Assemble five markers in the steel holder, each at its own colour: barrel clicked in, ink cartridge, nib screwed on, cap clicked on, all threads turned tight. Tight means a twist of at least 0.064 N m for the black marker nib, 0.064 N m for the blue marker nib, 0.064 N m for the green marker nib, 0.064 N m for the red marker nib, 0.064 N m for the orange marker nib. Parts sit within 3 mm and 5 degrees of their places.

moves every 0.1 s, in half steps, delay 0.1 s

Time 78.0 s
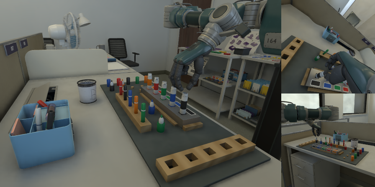C521 R535542373500600500402500482014t516535622i523564624m506565624r490540563l479540556e540486458

R408500470500480500500r500500501
R408498470499480501500r500500501
R420504473499482501500
R436516478499484501500
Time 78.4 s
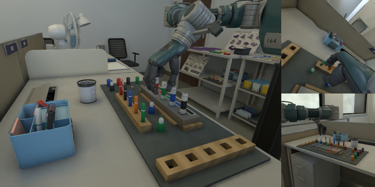C521 R515542368501600501405501468028t515525624i524569625m506569625r490540566l479539559e540485458

R459524484499490501500
R480524491
R496516496499498501500
R501510499
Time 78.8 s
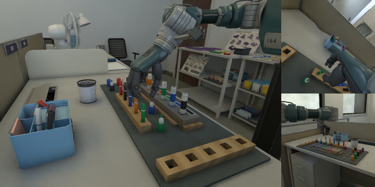C521 R505547364501600500408501461029t515525624i524569625m506569625r490540566l479539559e540488455

hold
hold
hold
R503506500
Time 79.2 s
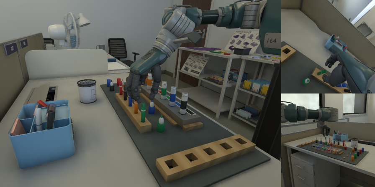C521 R505548364500600500408500460029t515525624i524569625m506569625r490540566l479539559e540488456

R501514501
R501524501501502501500
R501526501
R501524499
